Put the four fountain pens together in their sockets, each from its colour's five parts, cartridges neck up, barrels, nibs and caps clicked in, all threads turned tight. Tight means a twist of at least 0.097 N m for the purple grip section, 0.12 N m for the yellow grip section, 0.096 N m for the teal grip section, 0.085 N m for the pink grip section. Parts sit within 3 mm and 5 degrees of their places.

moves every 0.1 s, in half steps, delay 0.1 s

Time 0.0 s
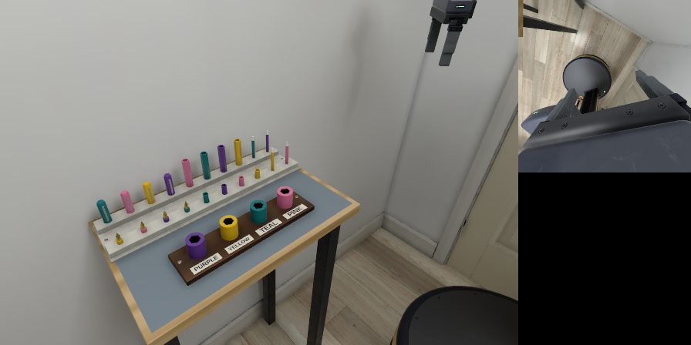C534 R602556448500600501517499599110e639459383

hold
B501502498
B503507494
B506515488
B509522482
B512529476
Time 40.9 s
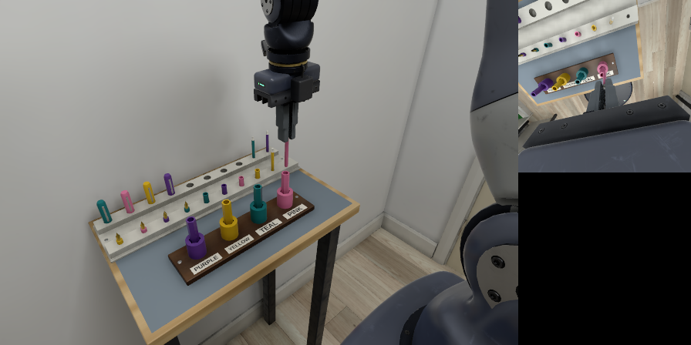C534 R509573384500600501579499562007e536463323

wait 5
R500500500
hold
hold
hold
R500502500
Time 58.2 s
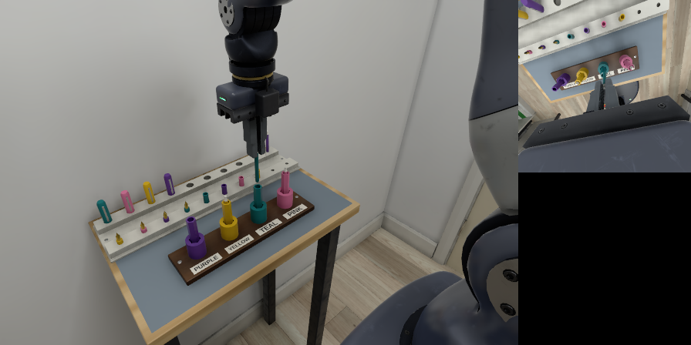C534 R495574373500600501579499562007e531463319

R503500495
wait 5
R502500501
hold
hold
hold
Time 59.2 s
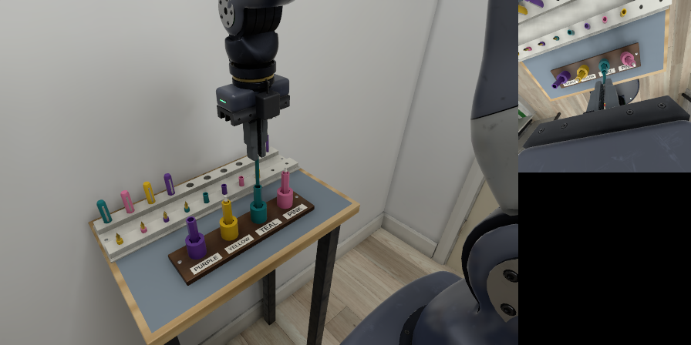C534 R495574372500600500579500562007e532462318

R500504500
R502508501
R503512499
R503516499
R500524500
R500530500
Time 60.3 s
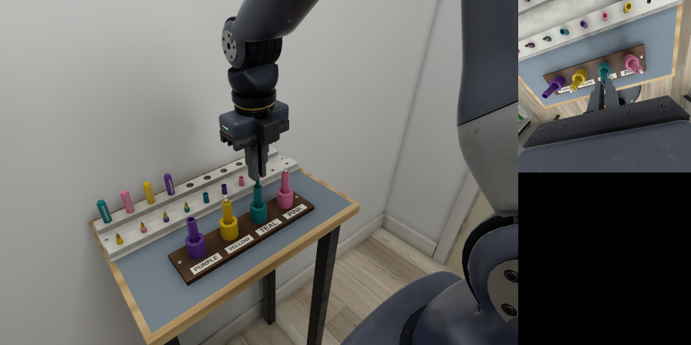C534 R495586372500600501579500562007e527466324

R501524498
R503518499
hold
R503504499
R503500499
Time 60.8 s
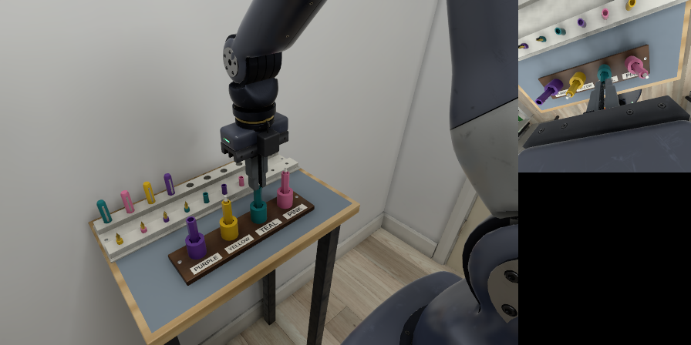C534 R495591372500600501579500562007e525468327

hold
hold
R503500499500500500513
hold
hold
R500498500
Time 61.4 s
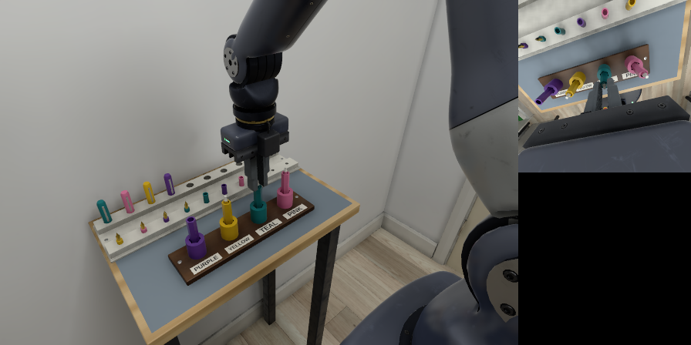C534 R495591372500600501579500562017e525468327

hold
hold
hold
R503482499
R503462504
R503456529
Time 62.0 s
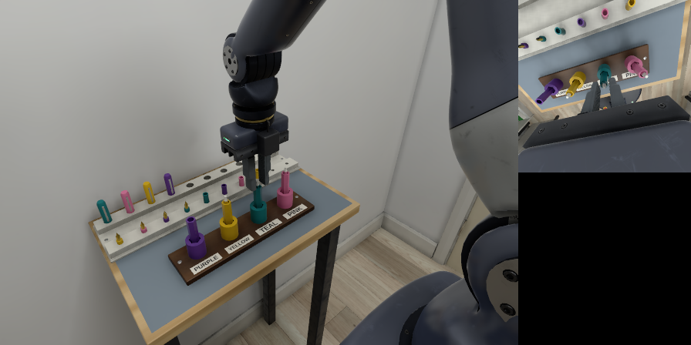C534 R495589372500600500579500562020e526467326

R505462556
R509482579
R510500595
R511510602
R510514599
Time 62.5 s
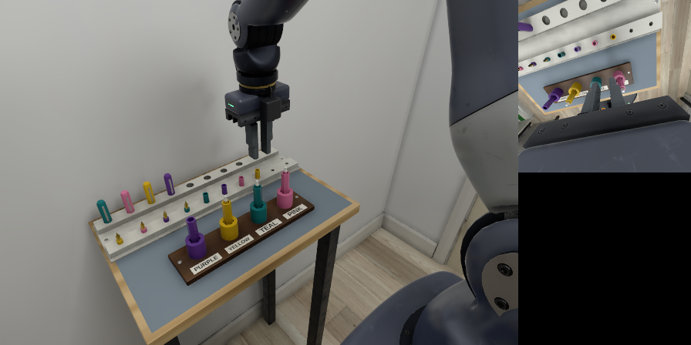C534 R496582389500600500579500562020e528469332

R511516598
R510520599
R511520598
R510522595
R508522585
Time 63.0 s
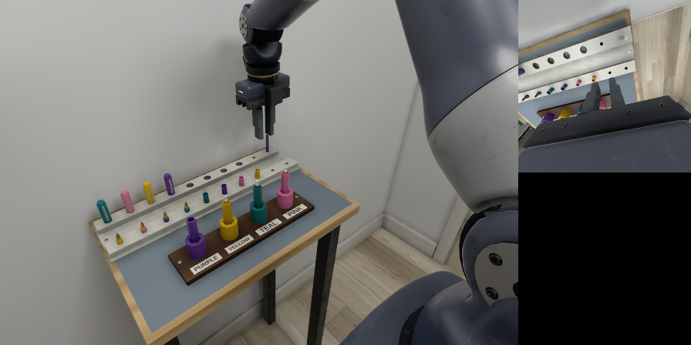C534 R499587416500600500579500562020e526484350

R508518569
R506514550
R503512533
R502506514
hold
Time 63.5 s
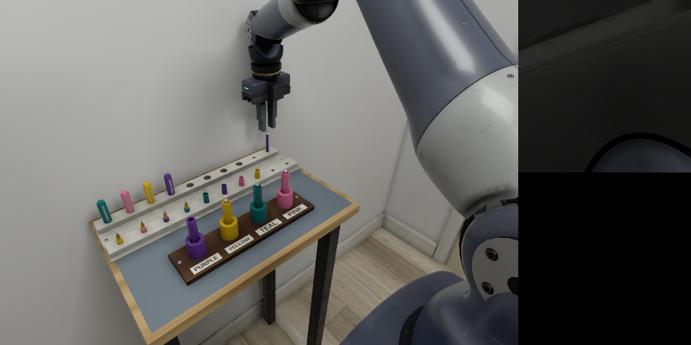C534 R501592434500600500579500562020e526498362

hold
hold
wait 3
R499498497
hold
hold
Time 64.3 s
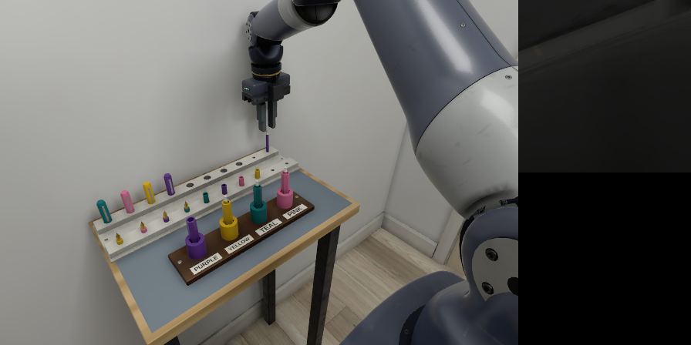C534 R501592434500600500579500562020e526498362

hold
R502512496
R500524496
R499522497
R501510498
hold
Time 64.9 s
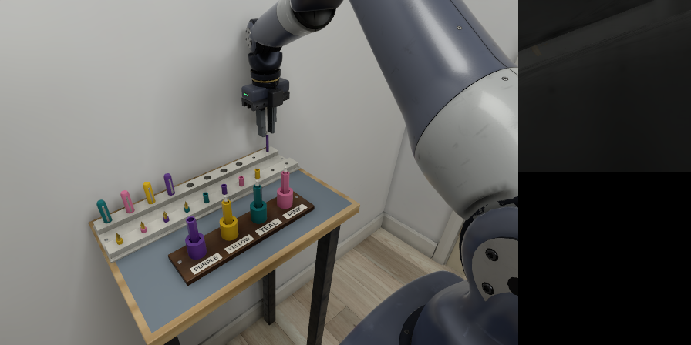C534 R500596434500600500579500562020e525500363

hold
R501498498500500500487
hold
hold
hold
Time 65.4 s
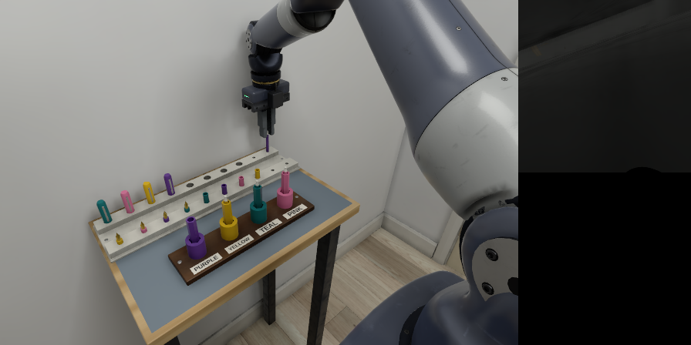C534 R500597434500600500579500562008e525500363

hold
hold
R501480498
R498460495
R488456467
R477464435
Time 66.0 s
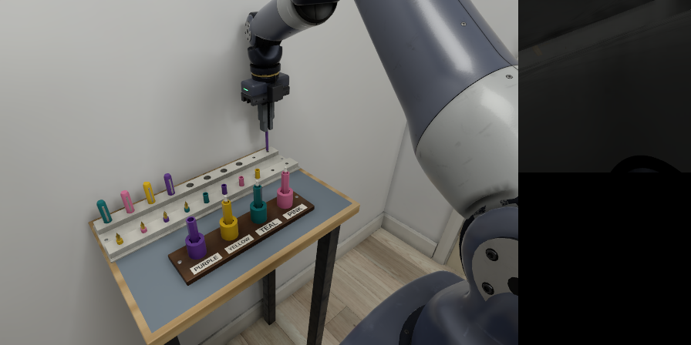C534 R500591433500600500579500562007e526498361

R468470414
R465474406
R463476400
R465478401
R464478403
